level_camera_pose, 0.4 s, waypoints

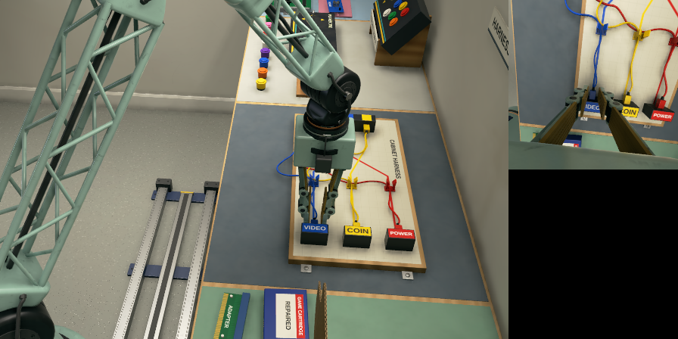R 149 910 921, 0 100 -1, 100 0 -8, 26. Base. Camera 978, 1 65 76, 100 -1 0
R537727480500600499600500492026 B500500500

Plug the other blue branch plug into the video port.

R543711490500600500600500492079
